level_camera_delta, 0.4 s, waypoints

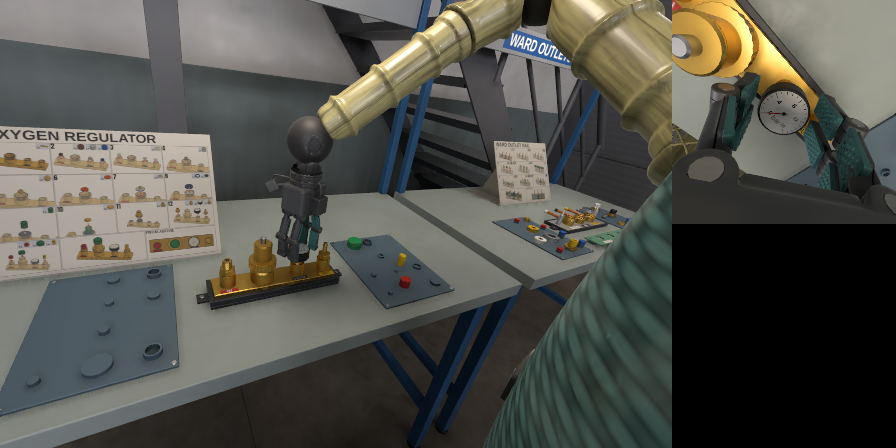R -34 355 579, -1 100 -1, 54 1 84, 58. Camera 1334, 6 45 89, 99 -14 0

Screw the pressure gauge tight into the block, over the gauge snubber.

R500501500501401501500
